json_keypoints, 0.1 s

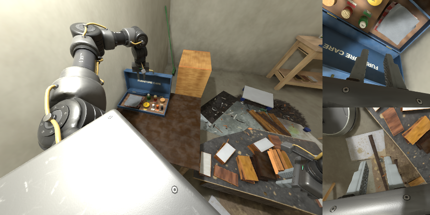R 452 -231 293, 0 -1 -100, 100 0 0, 29. L 499 638 292, 6 20 -98, -77 63 8, 28. Head 44 50. Camera 106 53 765, 46 45 -77, 69 -72 0
{"right": {"points": [452.4, -230.1, 413.0, 427.6, -231.1, 293.1, 476.9, -230.9, 293.0]}, "left": {"points": [491.7, 613.9, 409.8, 480.6, 653.4, 294.5, 517.8, 623.0, 290.5]}, "head": [0.767, 0.872]}

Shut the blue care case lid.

{"right": {"points": [452.1, -230.3, 412.8, 427.3, -231.3, 292.9, 476.6, -231.2, 292.8]}, "left": {"points": [494.8, 614.3, 409.9, 486.3, 653.8, 294.4, 525.4, 625.8, 292.0]}, "head": [0.765, 0.872]}
